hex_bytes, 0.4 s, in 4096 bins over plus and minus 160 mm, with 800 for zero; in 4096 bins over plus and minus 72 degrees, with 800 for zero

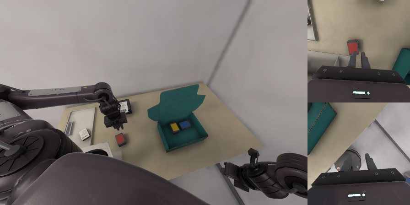R 344 578 64, 9 98 18, 90 0 -44, 40. L -209 574 296, -2 100 1, 95 2 30, 14. Base. Head 26 49. Camera 717, 0 75 66, 100 1 0

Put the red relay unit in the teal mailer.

7EF7DF7ED7FB8057FFA1C7FB7CA8287FB7F87ECFFF7FD8017FE800800
